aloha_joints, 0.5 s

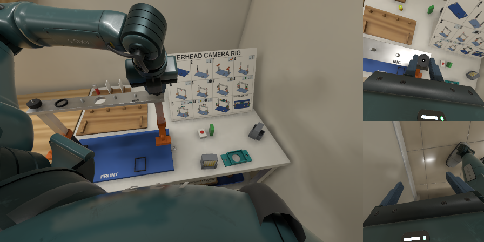R joints 18 38 -109 54 -158 15 -137, 137 -354 429, 0 -1 -100, -66 75 -1, 110. L joints 111 59 -97 136 -103 100 109, 392 258 1062, 41 29 -87, 58 -81 1, 29. Torso joints 402. Base. Head 26 49. Camera 100 34 1328, 60 29 -75, 44 -90 0
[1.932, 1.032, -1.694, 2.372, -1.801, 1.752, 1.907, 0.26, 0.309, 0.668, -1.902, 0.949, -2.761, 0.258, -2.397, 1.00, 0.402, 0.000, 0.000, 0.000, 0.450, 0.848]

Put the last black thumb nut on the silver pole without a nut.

[1.929, 1.033, -1.695, 2.375, -1.808, 1.751, 1.911, 0.36, 0.309, 0.669, -1.901, 0.950, -2.762, 0.259, -2.397, 1.00, 0.403, 0.000, 0.000, 0.000, 0.450, 0.848]
